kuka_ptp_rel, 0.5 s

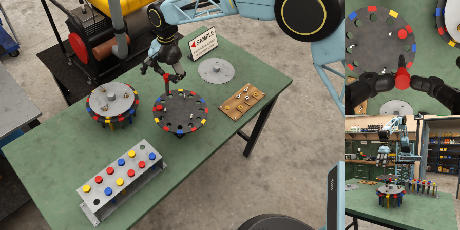R joints 19 43 -6 80 5 57 -10, 780 -308 278, 0 0 -100, 96 -29 0, 20, tips 0 -23 157, 30 94 176, 0 20 159, -30 94 176. Torso joints 649. Base. Camera 499 382 1036, 21 -56 -80, -94 -35 0

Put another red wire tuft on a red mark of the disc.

PTP_REL {A1 1.04, A2 0.56, A3 -0.54, A4 -1.04, A5 0.18, A6 0.39, A7 0.05}
GRIP(5.2)
